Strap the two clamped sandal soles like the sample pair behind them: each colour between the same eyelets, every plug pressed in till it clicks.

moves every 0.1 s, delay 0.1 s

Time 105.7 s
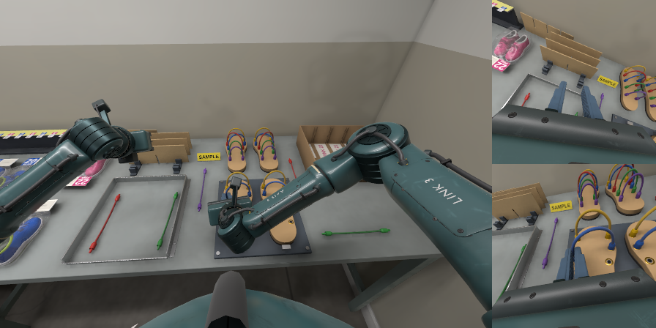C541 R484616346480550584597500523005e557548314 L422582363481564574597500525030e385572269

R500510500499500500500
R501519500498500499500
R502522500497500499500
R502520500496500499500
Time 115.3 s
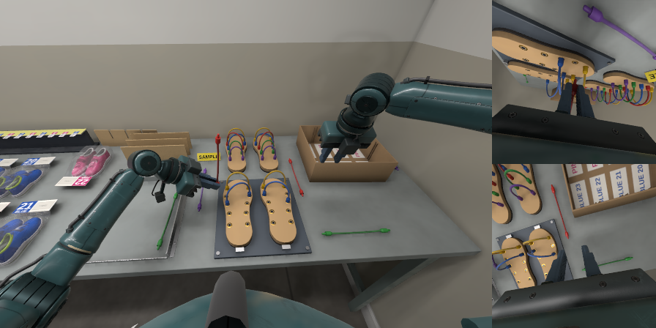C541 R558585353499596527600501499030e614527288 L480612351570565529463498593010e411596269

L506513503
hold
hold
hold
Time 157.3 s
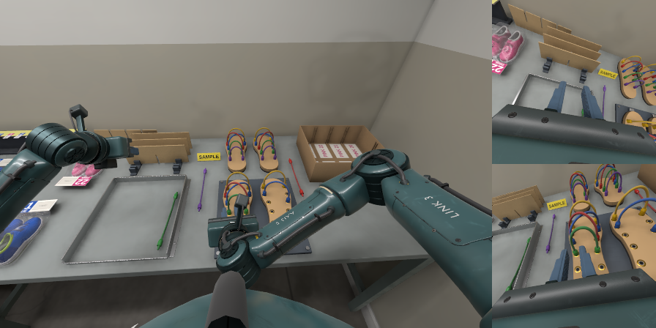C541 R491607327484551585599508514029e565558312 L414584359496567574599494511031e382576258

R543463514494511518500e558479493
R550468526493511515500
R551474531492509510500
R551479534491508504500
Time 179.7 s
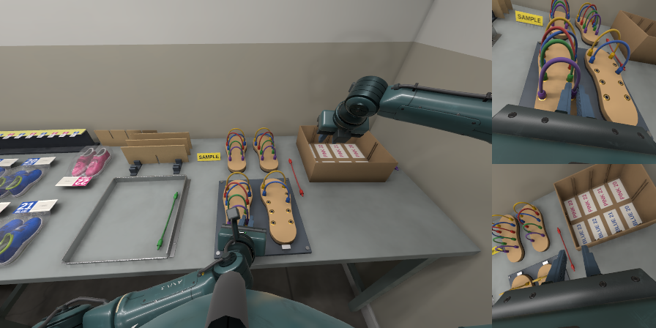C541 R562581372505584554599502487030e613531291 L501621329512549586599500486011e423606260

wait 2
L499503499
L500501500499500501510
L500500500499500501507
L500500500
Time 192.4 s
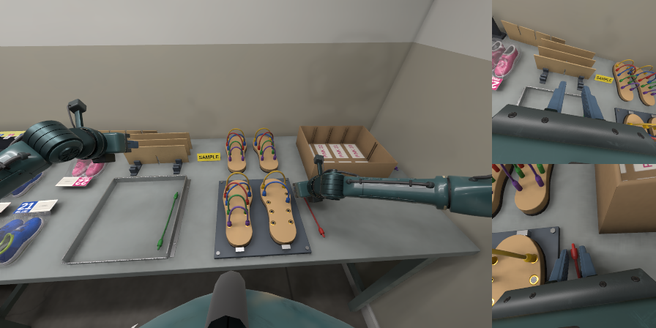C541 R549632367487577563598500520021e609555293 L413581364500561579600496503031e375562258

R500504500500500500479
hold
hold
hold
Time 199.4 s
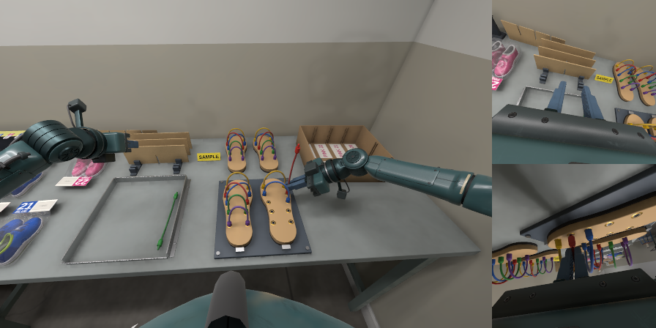C541 R533617356425564517478500402005e612557288 L413581364500561579600496503031e375562258

R502522497
R502522496
R503522496
R504522496
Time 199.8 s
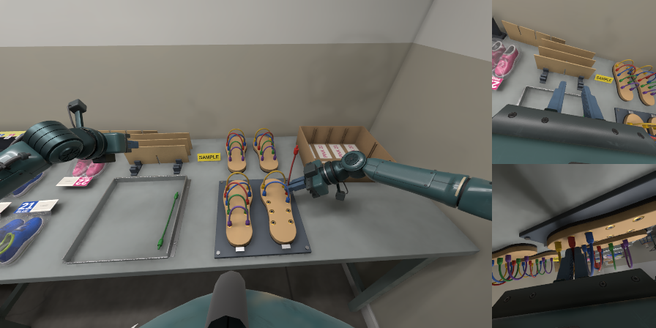C541 R533618357424563517479501402005e612558289 L413581365500561579600496503031e375562258

R504520496
R502511498498500497500
R501502500499500498500e501494501
R500500501499500499500
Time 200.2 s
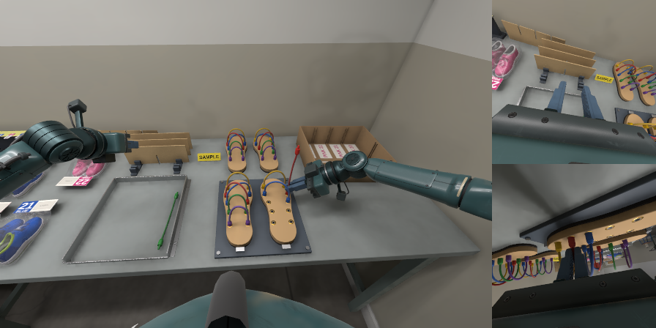C541 R534618356425564517479500402005e613557288 L413581364500561579600496503031e375562258

hold
hold
hold
hold
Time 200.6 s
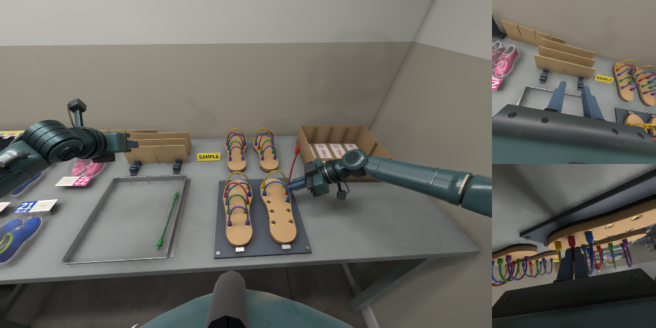C541 R533618356425564516479500402005e613556288 L413581364500561579600496503031e375562258

R501502500500500500512
hold
hold
hold
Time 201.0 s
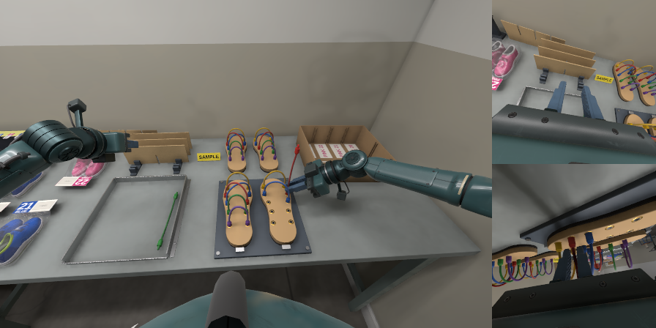C541 R534618356425564516479500402017e613557288 L413581364500561579600496503031e375562257

R500499500500501500505
R506494499
R514487497501500500500
R516477495507506502500
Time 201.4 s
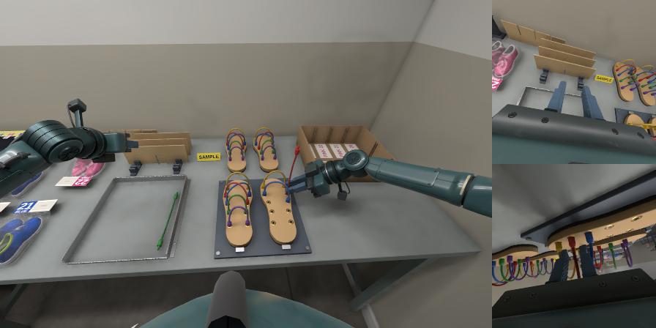C541 R535617355425564517478500402022e615555286 L413581364500561579600496503031e375562257

R513469494515514506500
R508469493520519509500
R504473493521522512509
R501478494520522514500
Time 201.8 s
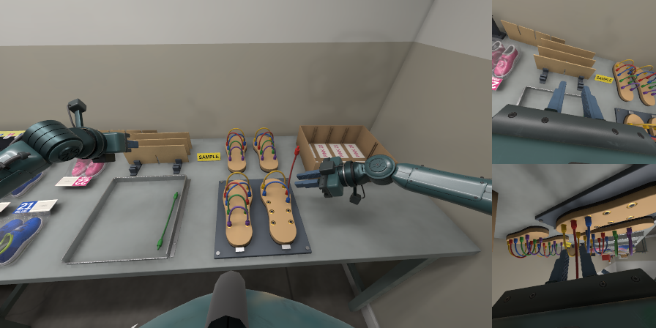C541 R540604353427549547456518412022e626551271 L413581364500561579600496503031e375562258

R500480495519522516500
R499481495519522518500
R498481493520521520500
R497481493521519523500
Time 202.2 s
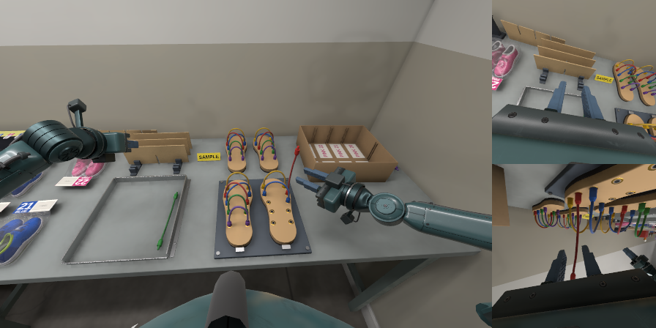C541 R540595350440514579425525439031e626560263 L413581364500561579600496503031e375562258

R497481494522518526500e482538507
R496482494522515525500e476540511
R496484494522511523500
R496484497518508517500
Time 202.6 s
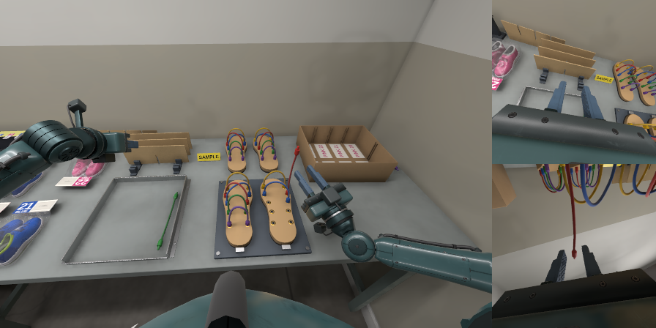C541 R539588347461473588408512463031e620573266 L413581364500561579600496503031e375562257

R496484500512505511500
R498488502506502505500
R500494501
hold
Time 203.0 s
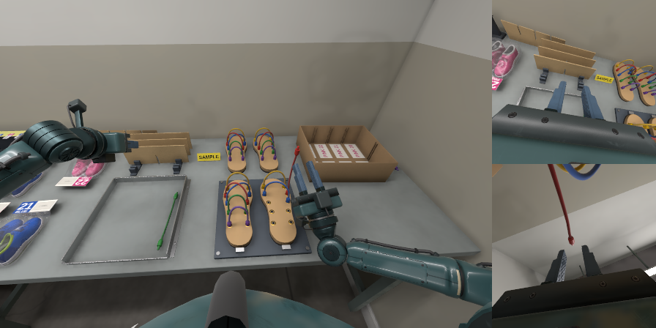C541 R537582347475450583404500472031e613582269 L413581364500561579600496503031e375562257

R500500500500500500500
hold
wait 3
R497500512498500502500
R495500523496500504500
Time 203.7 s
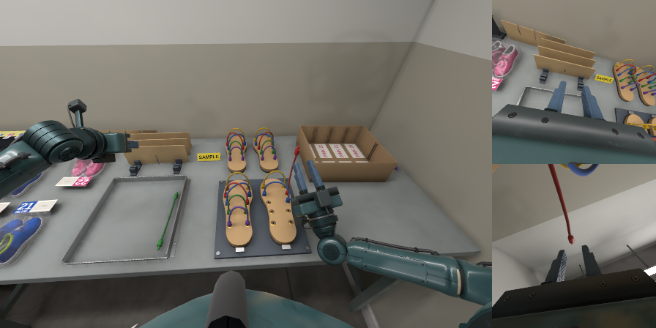C541 R537582347476451583404500472031e612582269 L413581364500561579600496503031e375562258

R495500526496500503500
R495500522497500501470
R497500513
hold
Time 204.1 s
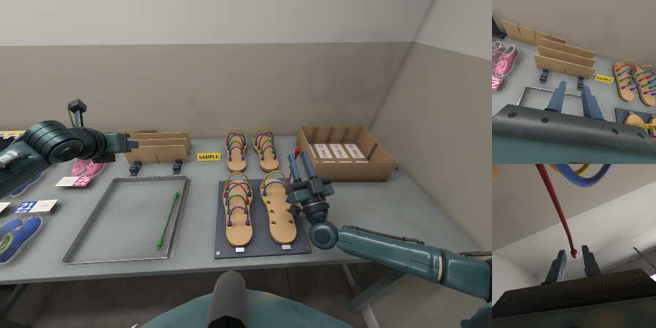C541 R535581357477454586404495472022e608584273 L413581364500561579600496503031e375562257

hold
hold
hold
R499500500501500499500
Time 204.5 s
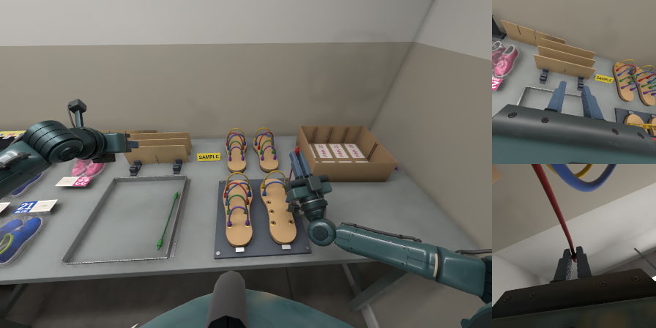C541 R535582358477454586404495472011e608584273 L413581364500561579600496503031e375562257

R496501498504499494500
R493502496508498487500e502494505
R489505494513498478500e503492506
R486507492517497472500e504491506
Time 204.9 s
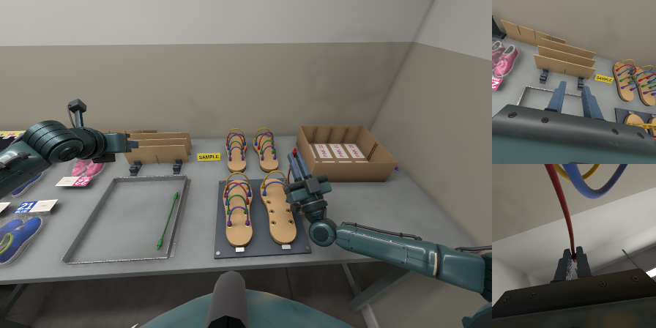C541 R532582356466449579406517471011e608582275 L413581364500561579600496503031e375562258

R484508490518496468500e506488505
R484507490518497466500e508485504
R484508489519497466500e509484504
R484509489519497465500e510483504
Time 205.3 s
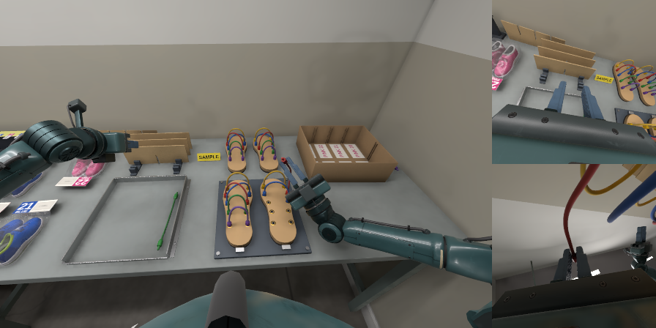C541 R525585351437453562429567479011e611576277 L413581364500561579600496503031e375562258

R485510490518498465500e510482502
R486511489518498465500e510482500
R487513488519498466500e510483499
R489515489519499466500e509485499
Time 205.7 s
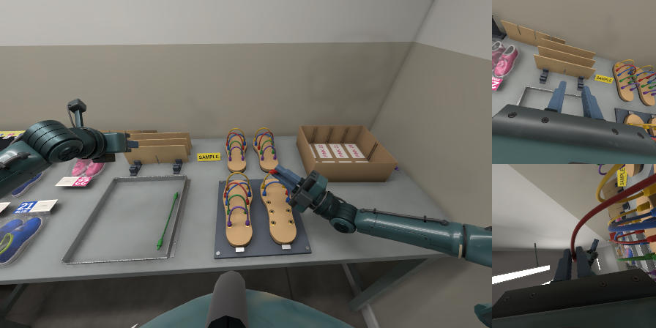C541 R518591346416477549475597502011e616568278 L413581364500561579600496503031e375562258

R491517490520499466500
R493517490520499466500
R496518491520500466500
R498519491521500467500
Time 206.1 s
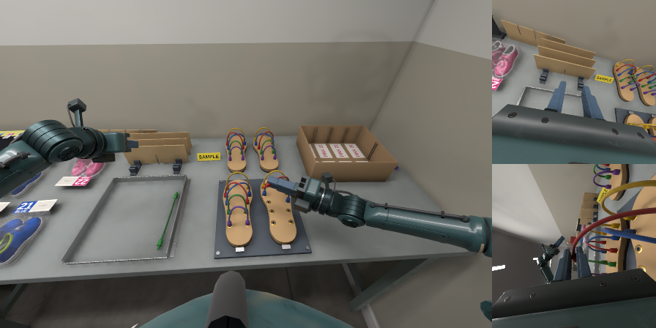C541 R515598342412508546525591532011e619564276 L413581364500561579600496503031e375562258

R501520492522499467500
R504521492522498467500
R508521493522496468500
R512520494522495469500
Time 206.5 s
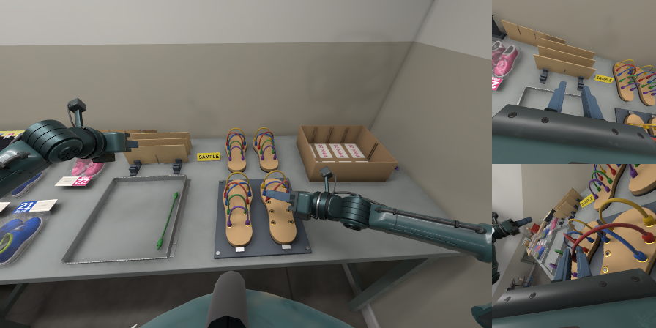C541 R516606339419531550558559557011e620566272 L413581364500561579600496503031e375562258

R515518496521494471500
R517517497519494474500e504496495
R515512498514494479500e504495496
R512508498509495486500e503493499
